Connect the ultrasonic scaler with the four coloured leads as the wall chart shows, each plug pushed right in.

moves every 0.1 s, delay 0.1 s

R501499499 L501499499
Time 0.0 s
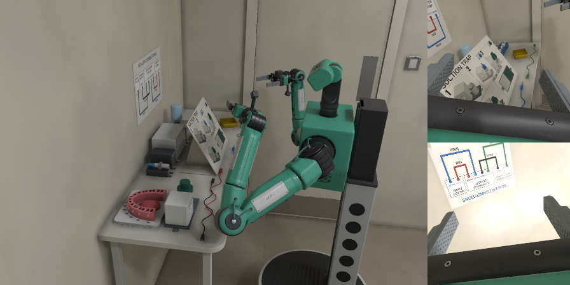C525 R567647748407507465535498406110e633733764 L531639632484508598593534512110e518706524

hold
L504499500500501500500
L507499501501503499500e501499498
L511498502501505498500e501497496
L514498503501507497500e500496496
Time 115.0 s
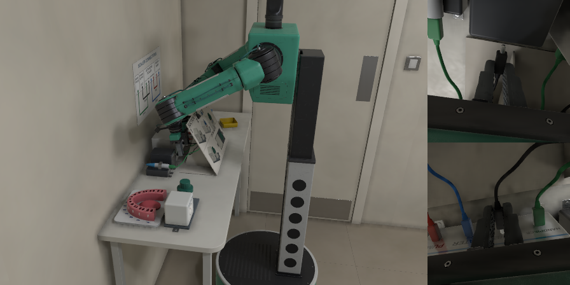C525 R469723713517599497484499401012e509641789 L463722679517599497516500599012e462630595

R501505500500499501500 L501505499
R501505499 L501505499501500501500
R501505499500500501500 L500504500
R500504499500500502500 L500504500500500501500
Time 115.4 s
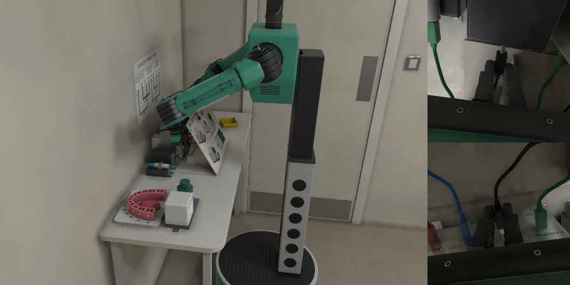C525 R469725713516599497485500401012e510642788 L463724679516599498516500599012e462631596

R499503500 L499504500500500502500
R499502500 L499505500
R499502500500500501500 L500505499500499501500
R499502500 L500505499500500501500
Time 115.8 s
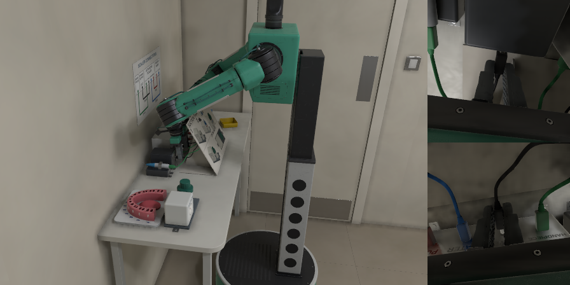C525 R469728713514599497485499401012e510643788 L462727679514599498516500599012e463632596

R500502500501500501500 L499504500500500502500
R500501499
R499500499500500501500 L499500500
R497499500500500502500 L497499500500500502500
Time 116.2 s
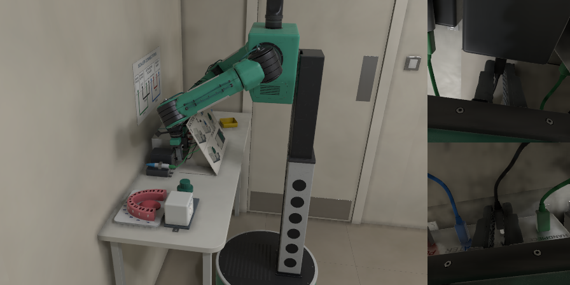C525 R468729713513599498485500401012e510644787 L461729679512599498516500599012e463633597

R495500501500500503500 L496499500501500503500
R495500501500500504500 L495500501501500503500
R494499501 L494499500500500503500
R492499501501501502500 L493499500
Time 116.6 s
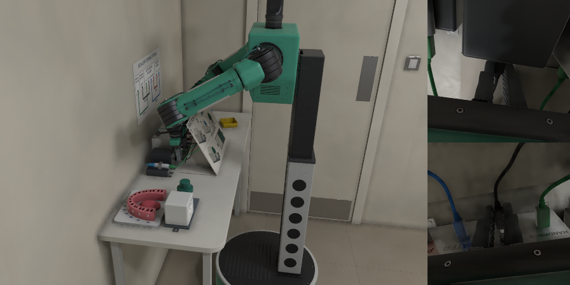C525 R467729713510600498485499401012e510644787 L460729679510600499516500599012e463633597

R490499501 L491499501
R489498501 L489499501
R488498502500500502500 L488499501501500502500
R487498502 L487499501
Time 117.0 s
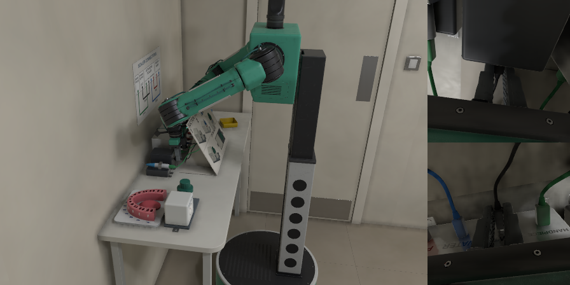C525 R466729713510600498485500401012e509644786 L459729679509600498516500599012e463633598

R487498502 L488499501
R485498502 L485499501e497495504
R499500500500500501500 L499500500500500501500e500499499
R499500500500500502500
